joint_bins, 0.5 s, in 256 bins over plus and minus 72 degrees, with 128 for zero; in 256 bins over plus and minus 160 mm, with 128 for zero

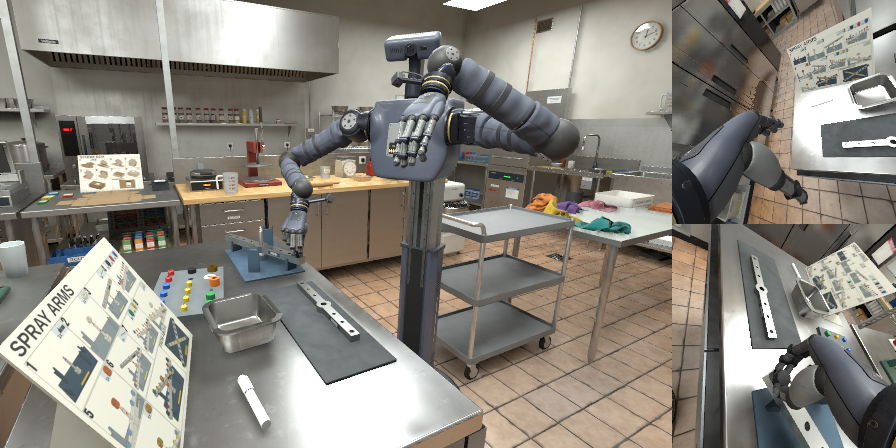R joints 20 63 -54 124 29 -49 38, 414 -218 984, 0 0 -100, 90 43 0, 18, tips 14 30 124, 24 61 124, 6 65 125, -10 43 56, -21 42 51. L joints 80 49 -52 108 62 -97 47, 562 237 1328, 0 0 -100, -100 0 0, 96, tips 15 12 123, 21 -106 124, 4 -106 125, -13 -107 122, -28 -104 102. Torso joints 892. Base. Camera 1281 565 1392, -78 -57 -26, -59 81 1

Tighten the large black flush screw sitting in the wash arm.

118 114 136 133 102 95 166 6 129 129 127 128 128 128 128 128 128 128 128 128 128 128 128 128 128 128 128 128 128 128 255 128 128 128 128 128 128 128 128 128 128 128 128 128 128 128 128 128 128 128
